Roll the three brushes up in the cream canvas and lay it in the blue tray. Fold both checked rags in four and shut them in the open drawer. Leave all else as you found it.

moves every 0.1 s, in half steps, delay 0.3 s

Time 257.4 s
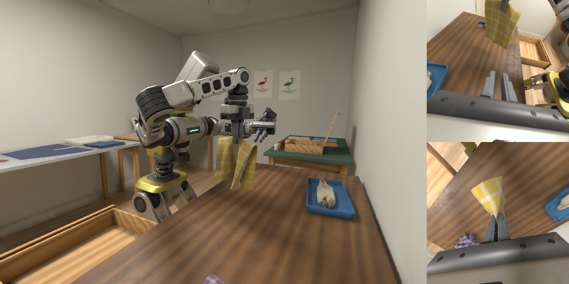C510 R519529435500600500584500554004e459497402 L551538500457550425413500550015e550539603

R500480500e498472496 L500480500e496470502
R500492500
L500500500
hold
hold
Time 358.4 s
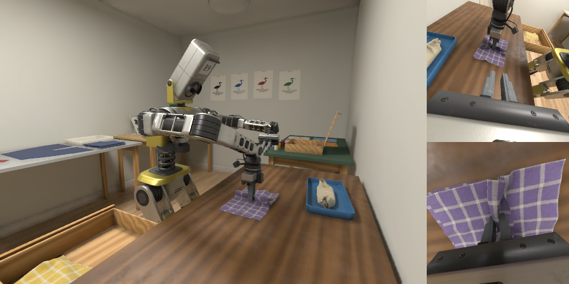C510 R539597466500600500553500585010e493516418 L567559532459550424412500548014e535527621

R500454500
R500458500
R500466500
R500480500
hold
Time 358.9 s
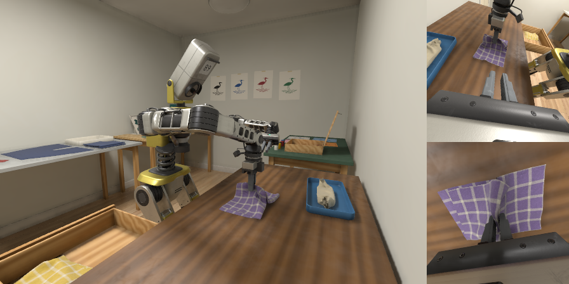C510 R539585467500600500553500585010e492510417 L567559532459550424412500548014e535527621

hold
hold
hold
R500516496
R498534492501500498500
R498544489
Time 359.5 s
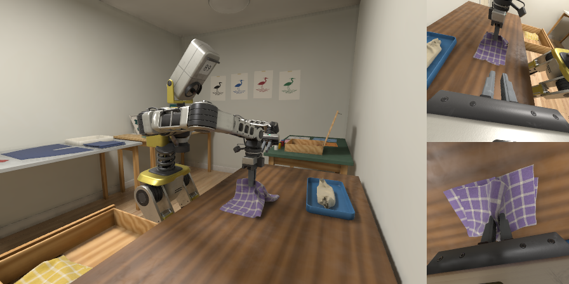C510 R539581467500600500553500585010e491507417 L567559532459550424412500548014e535527621

R499548487
R499544490
R499536490
R499522494
hold
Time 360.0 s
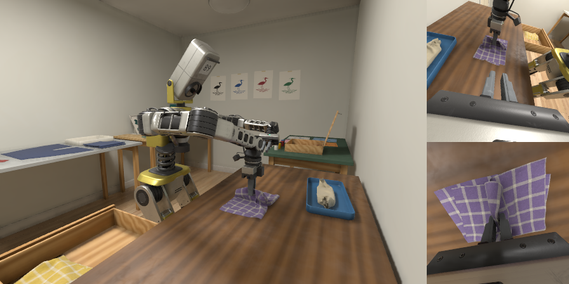C510 R539591464500600500553500585010e491512416 L567559532459550424412500548014e535527621

R500500500
hold
R500500500500500500520
hold
hold
hold
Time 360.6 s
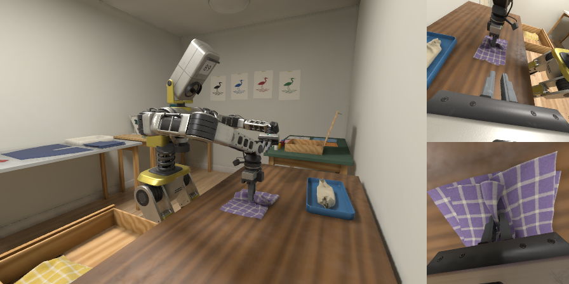C510 R539595463500600500553500585009e491515415 L567559532459550424412500548014e535527621

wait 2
R500482500 L499502497503504492532
R498466499500502500500 L498504496504508486500
R498458496500504500500 L496502495504510483500
R499456494500504500500e493470496 L497504493503510481500
R497458493499504502500 L498504492505510477500
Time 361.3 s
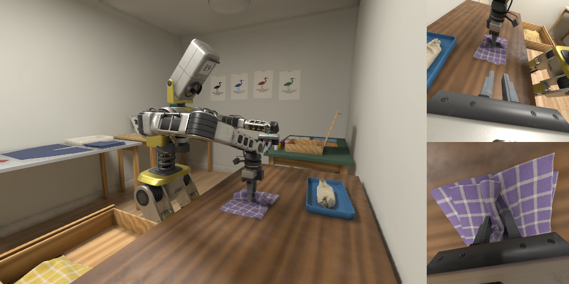C510 R539592463500600500553499585029e490514415 L567559532459552425413503550034e535527621

R494462491500506500500 L496504491505512477500
R493468489507512500500 L495504490504516479500
R491474487512520500500 L493506489506518480500
R488476481514526500500 L494506487508518479500
R484476476515528498500 L494506484507520478500
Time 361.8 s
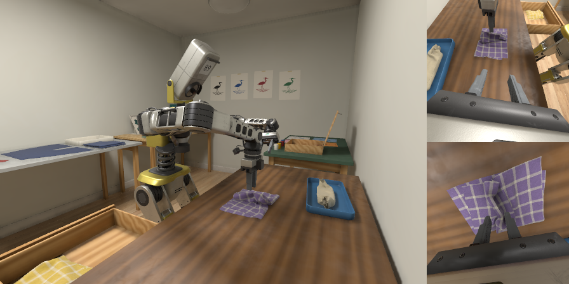C510 R538581461501600501557499582029e488507413 L566560530462563432421517559046e536527620

R480478468517528499500 L493508481508522477500
R476480463517528499500 L492508479508522477500
R475480458517530499500 L492508479508522477500
R472480454517530499500 L491508477508524477500
R472482451518530497500 L492508476509524475500
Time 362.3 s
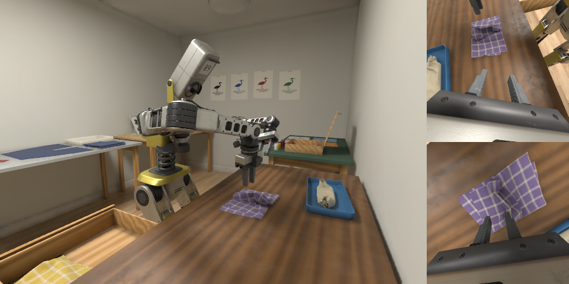C510 R533574455504599515576487564029e477506404 L564562526465575443440528575046e540530615

R471484448520530498500 L493508474509524475500e523500472
R470486450519532500500 L491510473509524475500
R473486452517532499500 L491510473508524477500
R476486456519530500500e434504489 L491510473508524477500
R478484460521528501500 L491510473508524477500
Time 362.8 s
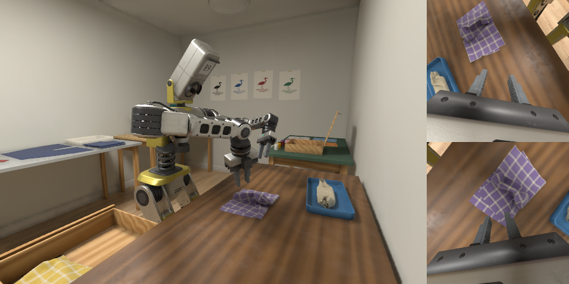C510 R525569441512594530590477536029e456509395 L562564519473586457466533588046e546532608

R479484466525526502500 L490512475510522480500
R479486470528522504500 L488512474511522486500
R480486471530518505500 L487512473511524490500
R482486472530518505500 L488514474511522490500
R484486473527518506500 L488516474512522489500
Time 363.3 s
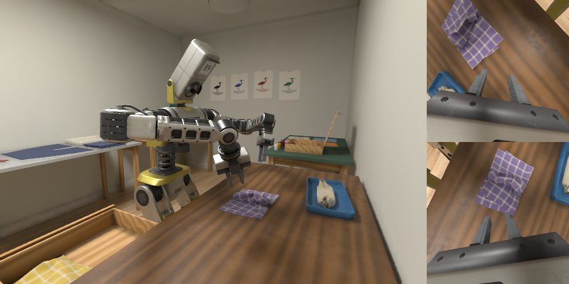C510 R519565430522587545596473504029e437511392 L559567511483594470494530595046e552533598

R486486474527518506500 L488516474509522489500
R486486474527516506500 L488518474509520489500
R486488477526516504500 L487518475511520490500
R487490480526516504500 L487516475510520492500
R488490481526516504500 L489516476508518491500
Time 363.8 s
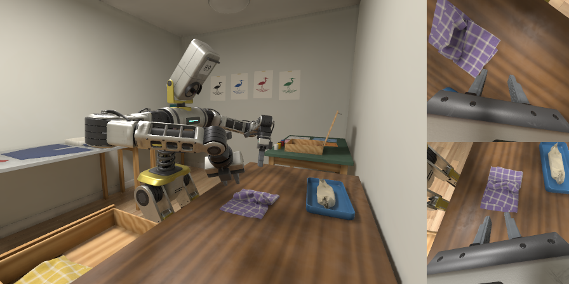C510 R514561423528573563596480481029e427514392 L556572504488598483517519597046e557535585

R490490482524514503500 L489518476508516491500
R490492482521514504500 L489516476508516491500
R492492483521514504500 L491516477507516493500
R492492486519512503500 L491514480507516493500
R494494487517510504500 L493514481507514493500
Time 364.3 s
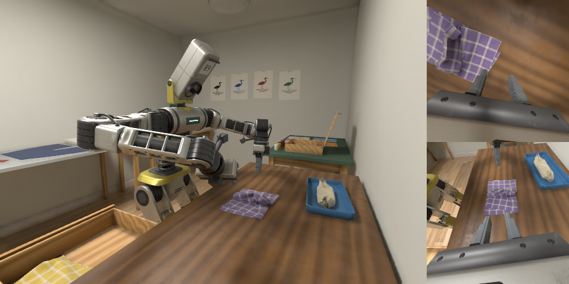C510 R511558417536557574592490463029e422516393 L552577497494600493535508593046e559536573

R495496490515510502500 L492512483506512494500
R497498493509506501500
L498502499
L500500500
hold
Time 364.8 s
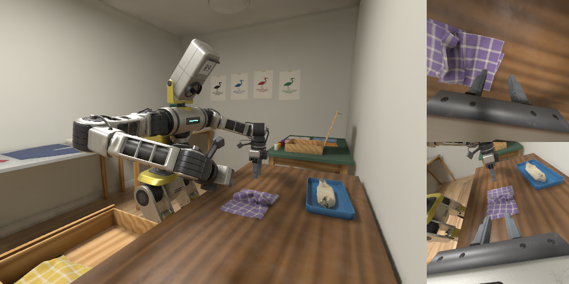C510 R509556413543545578588500452029e419517394 L550580492500600500548500588046e559537563

hold
hold
L503514492500502500500
L506530483
L507540478500504500500
L506544480500504500500
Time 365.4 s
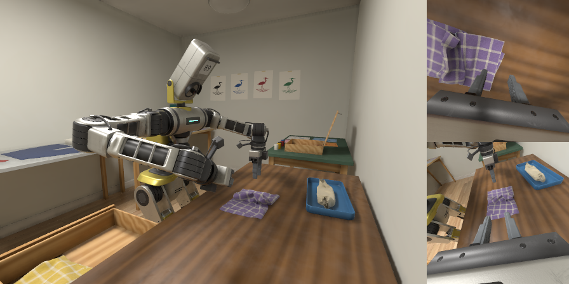C510 R509556413543545578588500452029e418517394 L550580492500600500548500588046e559537563

L505548484500504500500
L506548487
L504544490
L500536496
L501520498
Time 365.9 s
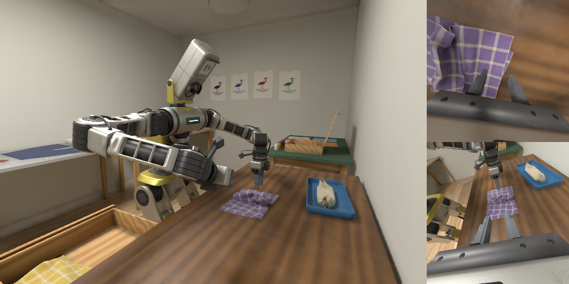C510 R509556413543545578588500452029e418517394 L551592487500600500551500586046e558541559

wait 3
L500504500
hold
hold
L502506501
hold
hold
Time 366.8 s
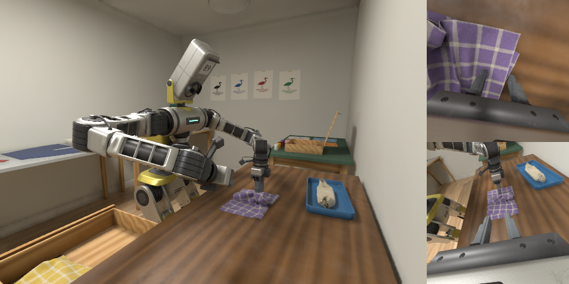C510 R509556413543545578588500452029e418517394 L552599486500600500551500586046e556545558

hold
L500506500500500500493
L499506497
L498506496501500498493
L496506495
L496506495502500501493
L494506494
L494506494500500500493
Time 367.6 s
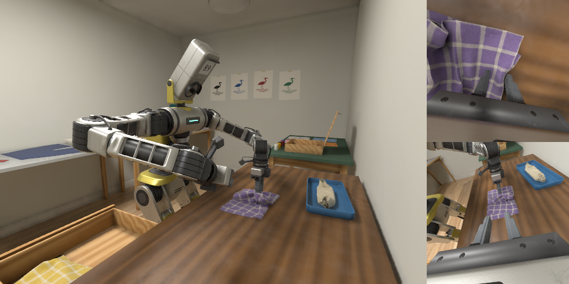C510 R509556413543545578588500452029e418517394 L551599485500600499551501586032e556545557

L495506492
L496506495500500500493
L496506495
L496506495502500501495
hold
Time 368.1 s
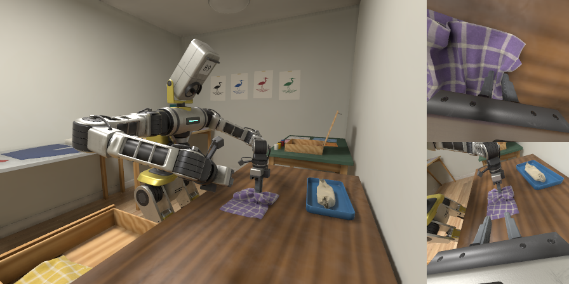C510 R509556413543545578588500452029e418517394 L551598483500600499551501586018e556545556

L498506499500500500497
hold
hold
hold
L497504501500500500497
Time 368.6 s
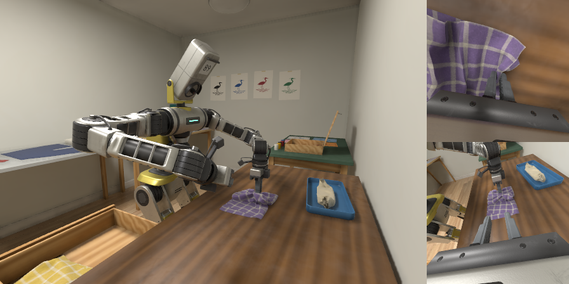C510 R509556413543545578588500452029e418517394 L550598482500600500551500586008e556545555

L497506501
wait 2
L501490503
L502474508
L505460510
L507452511500500500497
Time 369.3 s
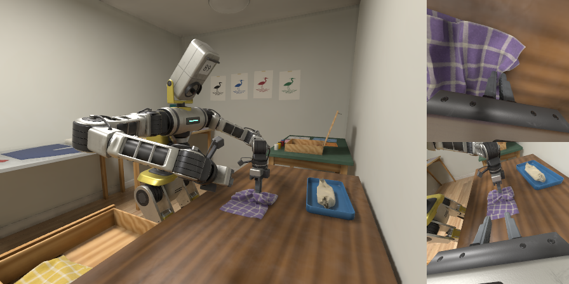C510 R509556413543545578588500452029e418517394 L550598482500600500551500586008e556545555

L508448514
L506446516
L508448517
L508452517
L508460514
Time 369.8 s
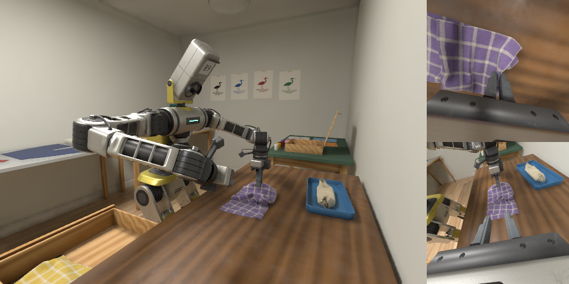C510 R509556413543545578588500452029e418517394 L551588485500600500551500586007e558541557

L507468511e508470510
L505482508e507472507
Le502492501
L500500500
hold
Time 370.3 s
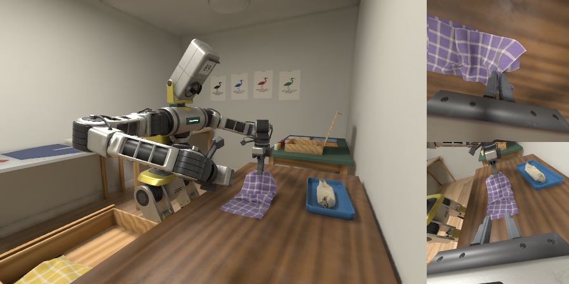C510 R509556413543545578588500452029e418517394 L554575489500600500551500586007e560534560

hold
hold
hold
hold
L501482503e504480500
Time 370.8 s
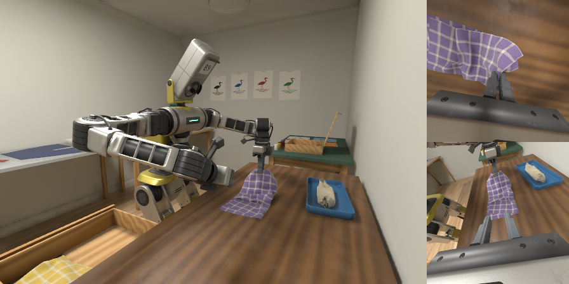C510 R509556413543545578588500452029e418517394 L554574490500600500551500586007e560533561

L502462504e509456501
L504448505e508450505
L505442508e506446502
L505438510502500501500e505442503
L507434511e504440509
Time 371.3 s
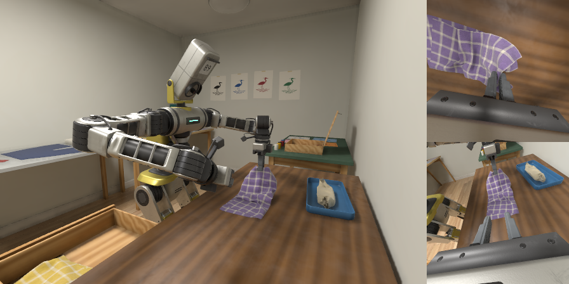C510 R509556413543545578588500452029e418517394 L554570490500600500551500586007e561528561

L508430514e500442512
L508428517e496436517
L510428518e494440517
L512428519e491438518
L511430524e487436520
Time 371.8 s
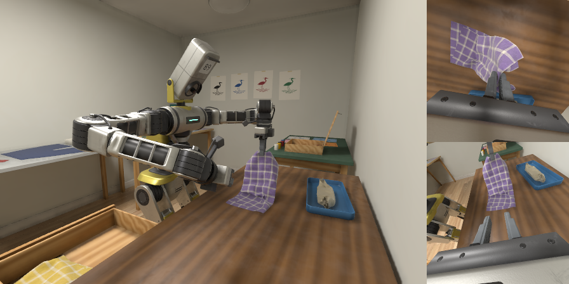C510 R509556413543545578588500452029e419517394 L556553493500600500551500586007e562512563

L513432525e485444524
L515436529e482448524
L517440530e482454524
L515444529e482458521
L515448529e483462520
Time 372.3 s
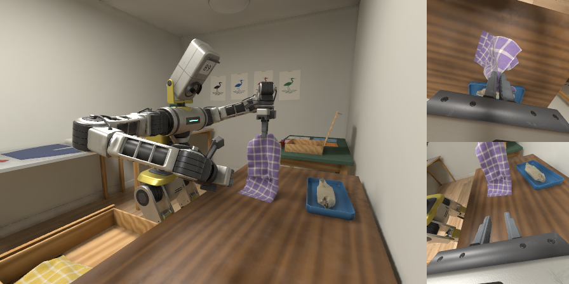C510 R509556413543545578588500452029e418517394 L559533499500600500551500586007e559496569

L514454526e484468518
L512464522e484472514
L506480513e490482508
hold
hold
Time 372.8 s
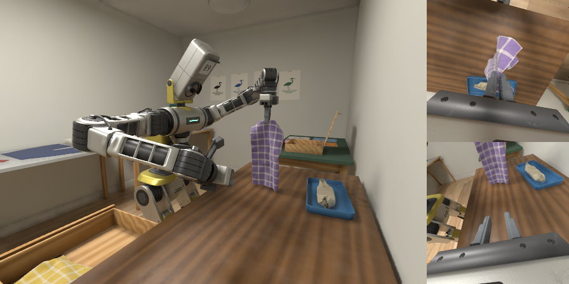C510 R509556413543545578588500452029e418517394 L563518507500600500551500586007e555484575

hold
hold
hold
hold
hold
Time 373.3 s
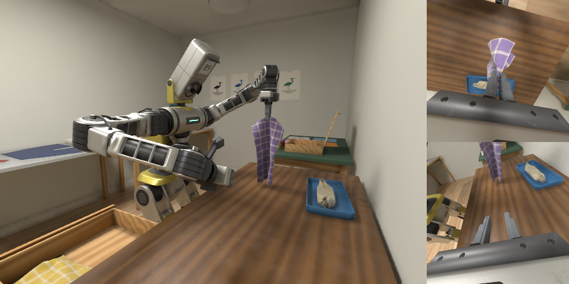C510 R509556413543545578588500452029e418517394 L564515509500600501551500586007e553482576

hold
hold
hold
hold
hold
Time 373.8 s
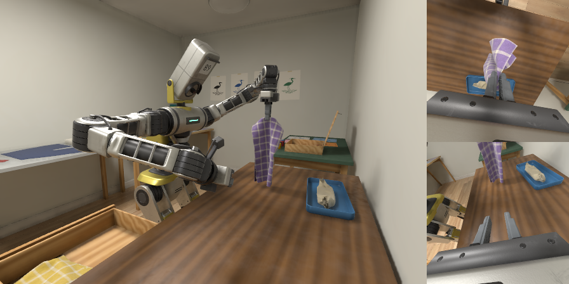C510 R509556413543545578588500452029e418517394 L564515509500600501551500586007e553482576

hold
hold
hold
hold
hold
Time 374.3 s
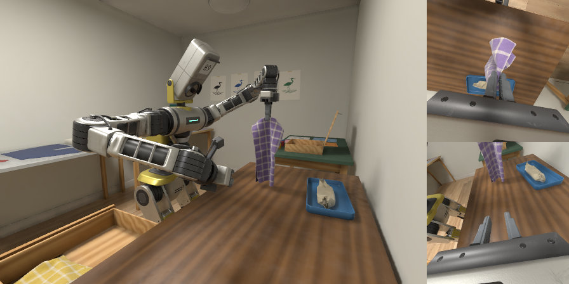C510 R509556413543545578588500452029e418517394 L564515509500600501551500586007e553482576

hold
hold
hold
hold
hold
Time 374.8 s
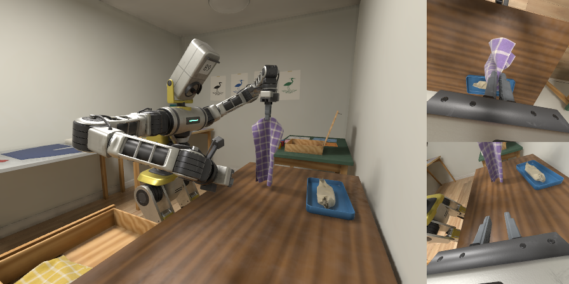C510 R509556413543545578588500452029e418517394 L564515509500600501551500586007e553482576

hold
hold
hold
hold
hold
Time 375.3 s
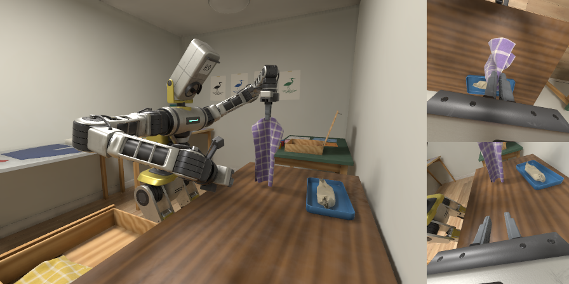C510 R509556413543545578588500452029e418517394 L564515509500600501551500586007e553482576

hold
hold
hold
hold
hold
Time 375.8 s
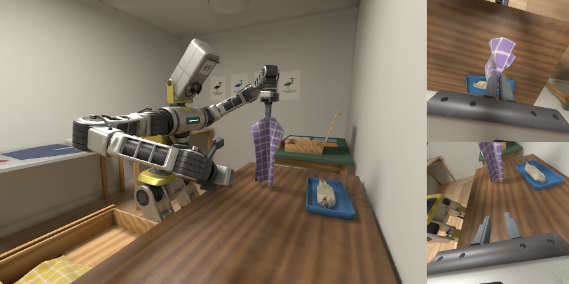C510 R509556413543545578588500452029e418517394 L564515509500600501551500586007e553482576

hold
hold
hold
hold
L496510491497500501500
